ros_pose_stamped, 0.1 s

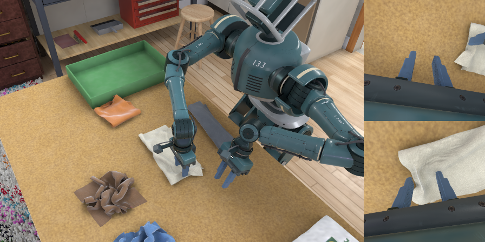R 474 124 34, -1 -5 -100, -6 -100 5, 44. L 407 273 89, 42 -1 -91, -1 -100 1, 32. Base. Camera 871 787 999, -37 -62 -69, -86 51 1
right_pose: {position: {x: 0.4737, y: 0.1242, z: 0.0338}, orientation: {x: 0.999, y: -0.029, z: -0.002, w: 0.027}}
right_gripper: {position: 0.0438}
left_pose: {position: {x: 0.4067, y: 0.2730, z: 0.0893}, orientation: {x: 0.977, y: -0.002, z: 0.213, w: 0.004}}
left_gripper: {position: 0.0323}
base: {forward: 0.0000, left: 0.0000, turn_left: 0.000}

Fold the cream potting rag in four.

right_pose: {position: {x: 0.4729, y: 0.1236, z: 0.0338}, orientation: {x: 0.999, y: -0.029, z: -0.002, w: 0.027}}
left_pose: {position: {x: 0.4067, y: 0.2731, z: 0.0893}, orientation: {x: 0.977, y: -0.002, z: 0.213, w: 0.004}}
base: {forward: 0.0000, left: 0.0001, turn_left: 0.000}
